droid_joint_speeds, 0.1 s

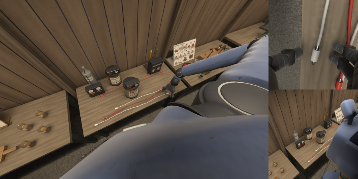R joints 74 79 -128 106 -37 -17 109, 414 -626 22, 1 -2 -100, 100 3 1, 65, tips 0 -35 169, 15 56 178, -15 50 178. Torso joints 930. Base. Head -26 58. Camera 115 -40 971, 47 -23 -85, -44 -90 0

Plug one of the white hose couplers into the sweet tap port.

[-0.10, -0.02, 0.10, -0.03, -0.02, 0.02, 0.17, 0.65, 0.000, 0.036, -0.008, 0.000, -0.016, -0.031, 0.000, -0.052, -0.085, 0.003, 0.000, 0.000, 0.00, 0.00, 0.00]
